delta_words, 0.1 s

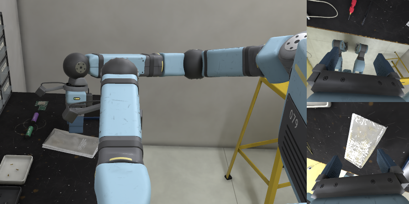R -197 728 1102, -2 94 -33, -22 32 92, 94. L -47 573 780, 0 100 0, -1 0 100, 94. Camera 1540, 2 50 86, 100 -5 0

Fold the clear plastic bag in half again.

R left 1 up 2 near 2 tipaway 3 ccw 9 tipleft 1
